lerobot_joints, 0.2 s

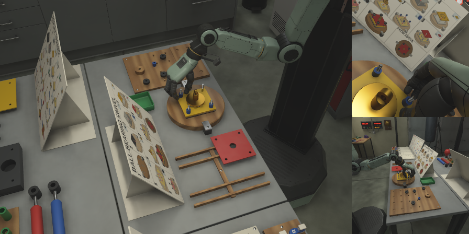R joints 43 6 106 14 -77 -21, 503 -301 53, 0 0 -100, 94 -35 0, 29, tips 19 32 149, 30 80 150, 8 80 149, -13 49 78. Torso joints 710. Base. Camera 1275 382 1071, -49 -45 -75, -67 75 -2
{"j1.pos": 42.6, "j2.pos": 5.7, "j3.pos": 106.1, "j4.pos": 13.6, "j5.pos": -77.3, "j6.pos": -21.2, "grip.pos": 25, "thumb_x.pos": 19.2, "thumb_y.pos": 32.1, "thumb_z.pos": 148.6, "index_x.pos": 30.4, "index_y.pos": 80.0, "index_z.pos": 150.0, "middle_x.pos": 8.0, "middle_y.pos": 79.6, "middle_z.pos": 149.5, "ring_x.pos": -13.5, "ring_y.pos": 49.3, "ring_z.pos": 77.7, "t1.pos": 710.3, "forward.pos": 0.0, "left.pos": 0.0, "turn_left.pos": 0.0}

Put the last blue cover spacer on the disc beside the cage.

{"j1.pos": 42.7, "j2.pos": 6.6, "j3.pos": 108.6, "j4.pos": 13.5, "j5.pos": -80.6, "j6.pos": -20.5, "grip.pos": 25, "thumb_x.pos": 19.3, "thumb_y.pos": 32.3, "thumb_z.pos": 148.6, "index_x.pos": 30.9, "index_y.pos": 80.7, "index_z.pos": 149.8, "middle_x.pos": 7.9, "middle_y.pos": 79.4, "middle_z.pos": 149.5, "ring_x.pos": -13.5, "ring_y.pos": 48.2, "ring_z.pos": 79.2, "t1.pos": 710.4, "forward.pos": 0.1, "left.pos": 0.0, "turn_left.pos": 0.0}
